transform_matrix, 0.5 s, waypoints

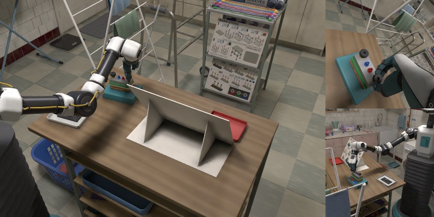R 598 -463 128, -1 -1 -100, 94 34 -2, 19, tips 16 29 124, 24 63 125, 6 63 125, -10 40 57, -21 41 52. Base. Camera -614 -804 993, 75 11 -65, 14 -99 -1
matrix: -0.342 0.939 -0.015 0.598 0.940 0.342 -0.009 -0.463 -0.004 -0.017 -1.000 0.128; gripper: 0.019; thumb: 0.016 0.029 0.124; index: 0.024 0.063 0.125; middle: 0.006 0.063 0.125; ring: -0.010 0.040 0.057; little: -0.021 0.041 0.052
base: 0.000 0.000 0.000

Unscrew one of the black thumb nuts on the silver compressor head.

matrix: -0.534 0.846 -0.009 0.599 0.846 0.534 0.003 -0.464 0.007 -0.006 -1.000 0.129; gripper: 0.028; thumb: 0.016 0.024 0.124; index: 0.024 0.068 0.125; middle: 0.006 0.068 0.125; ring: -0.010 0.041 0.058; little: -0.021 0.040 0.053
